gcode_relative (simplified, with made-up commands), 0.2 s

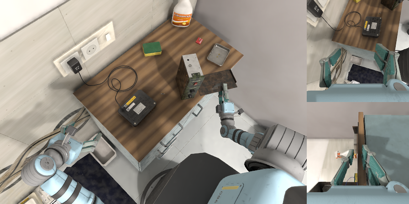R 211 -584 1, 56 -83 0, 0 0 -100, 22. L 531 22 223, 20 -63 -75, -98 -16 -13, 92. Camera 247 53 952, 20 -34 -92, -80 -59 4

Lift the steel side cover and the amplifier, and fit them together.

T1 G91 G1 X0.0 Y0.0 Z0.0 A0.0 B0.0 C0.0 S0.4
